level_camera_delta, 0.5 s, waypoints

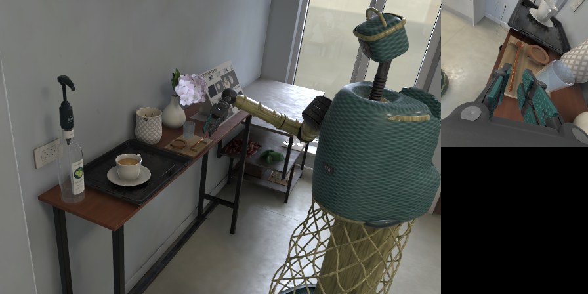R 19 816 1800, -43 56 -71, -90 -17 41, 24. Base. Camera 1878, 4 45 89, 100 -10 0

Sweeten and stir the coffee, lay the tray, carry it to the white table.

R495513492500500500500 B500500500
